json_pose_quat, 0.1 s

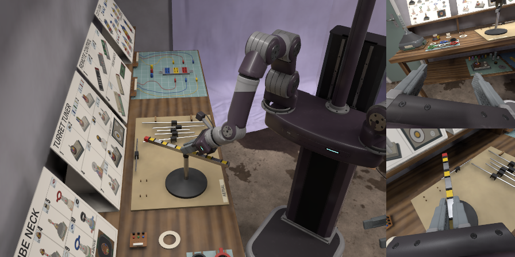R 415 -364 187, 14 -76 -63, -98 -20 2, 14. L 314 294 113, 67 -71 -22, -73 -59 -35, 94. Base. Camera 1255 293 1075, -64 -48 -60, -60 80 1
{"right": {"position": [0.415, -0.364, 0.187], "rotation": [0.277, 0.701, -0.570, 0.327], "gripper": 0.014}, "left": {"position": [0.314, 0.294, 0.113], "rotation": [0.137, 0.648, -0.434, 0.611], "gripper": 0.094}, "base": [0.000, 0.000, 0.000]}

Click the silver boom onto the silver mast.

{"right": {"position": [0.414, -0.364, 0.181], "rotation": [0.277, 0.701, -0.569, 0.328], "gripper": 0.000}, "left": {"rotation": [0.136, 0.648, -0.435, 0.610]}}
